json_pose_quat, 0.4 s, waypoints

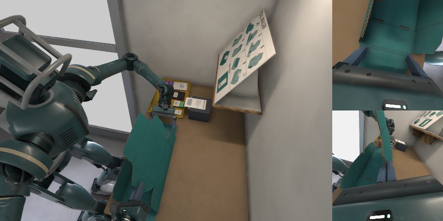R 426 -177 937, 8 98 -18, 86 2 51, 2. L 441 184 818, -4 -58 -81, -100 6 0, 110. Base. Camera 565 -461 1637, -10 69 -72, 99 15 0
{"right": {"position": [0.426, -0.177, 0.937], "rotation": [0.292, -0.404, -0.653, -0.571], "gripper": 0.002}, "left": {"position": [0.441, 0.184, 0.818], "rotation": [0.222, 0.652, -0.695, 0.208], "gripper": 0.110}, "base": [0.000, 0.000, 0.000]}

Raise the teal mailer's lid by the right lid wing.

{"right": {"position": [0.486, -0.179, 0.954], "rotation": [0.435, -0.506, -0.523, -0.531], "gripper": 0.004}, "left": {"position": [0.441, 0.185, 0.810], "rotation": [0.220, 0.658, -0.691, 0.204]}}
